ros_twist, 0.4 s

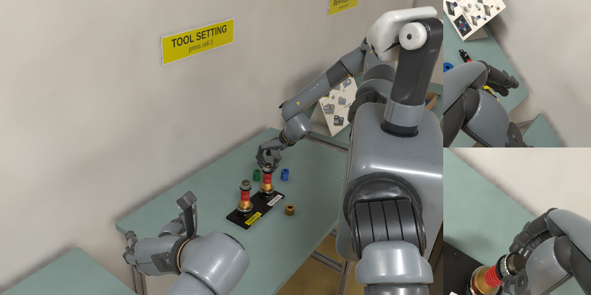R 383 -489 1002, 0 -1 -100, 91 -41 0, 30, tips 17 24 123, 26 71 125, 6 71 124, -13 41 64. L 443 259 1309, 32 -90 -30, -80 -43 43, 96, tips 17 13 122, 29 -106 123, 6 -107 125, -18 -107 121. Base. Camera 166 764 1807, 26 -83 -50, -95 -31 1

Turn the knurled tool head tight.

right_twist: {linear: {x: -0.001, y: 0.001, z: 0.000}, angular: {x: 0.01, y: 0.00, z: -1.05}}
right_gripper: {position: 0.015}
right_thumb: {thumb_x: 0.002, thumb_y: 0.004, thumb_z: -0.004}
right_index: {index_x: 0.000, index_y: -0.007, index_z: -0.003}
right_middle: {middle_x: 0.000, middle_y: -0.010, middle_z: -0.003}
right_ring: {ring_x: 0.000, ring_y: 0.000, ring_z: -0.010}
left_twist: {linear: {x: 0.000, y: 0.000, z: 0.000}, angular: {x: 0.00, y: 0.00, z: 0.00}}
left_gripper: {position: 0.096}
left_thumb: {thumb_x: 0.000, thumb_y: 0.000, thumb_z: 0.000}
left_index: {index_x: 0.000, index_y: 0.000, index_z: 0.000}
left_middle: {middle_x: 0.000, middle_y: 0.000, middle_z: 0.000}
left_ring: {ring_x: 0.000, ring_y: 0.000, ring_z: 0.000}
cmd_vel: {linear: {x: 0.000, y: 0.000}, angular: {z: 0.000}}
